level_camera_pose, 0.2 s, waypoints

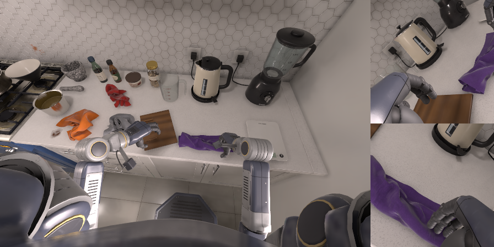R 166 603 244, -14 98 -13, 3 14 99, 40, tips 15 19 124, 21 74 125, 4 74 125, -12 75 121, -28 77 109. L -145 539 270, 16 97 20, -60 26 -76, 60, tips 15 -9 124, 24 -85 125, 7 -85 126, -10 -40 66, -22 -39 60. Base. Head 6 57. Camera 1095, 0 84 54, 100 0 0
R541651311486598487503514599040t500500500i500500500m500500500r500500500l500500500 L464635317516597520440526424060t500500500i500500500m500500500r500500500l500500500 B500500500 E500500

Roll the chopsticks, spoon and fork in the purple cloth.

R540654310486598487501513599040m500501500 L464635317517596520440526424061t500501500m500499500l500500499
